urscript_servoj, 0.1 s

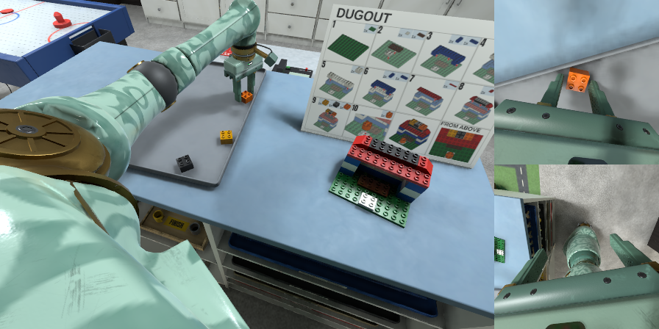R joints 157 75 -97 129 -113 149 -141, 339 -323 296, 0 0 -100, -63 -78 0, 110. L joints 71 51 -32 58 100 -126 -49, 588 537 24, 0 0 -100, -100 -8 0, 44. Torso joints 178. Base. Head 50 51. Camera 191 58 443, 41 48 -78, 76 -65 0
servoj([2.7315, 1.3148, -1.6874, 2.2466, -1.9753, 2.6040, -2.4677]) # right
rq_move(0) # right
servoj([1.2428, 0.8878, -0.5556, 1.0067, 1.7436, -2.1927, -0.8513]) # left
rq_move(153) # left
set_torso([0.178])
set_base([0.000, 0.000, 0.0000])
set_head([0.8660, 0.8925])

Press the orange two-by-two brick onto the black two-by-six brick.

servoj([1.2402, 0.8908, -0.5554, 1.0121, 1.7481, -2.1953, -0.8472]) # left
rq_move(245) # left
set_base([0.000, 0.000, 0.0001])
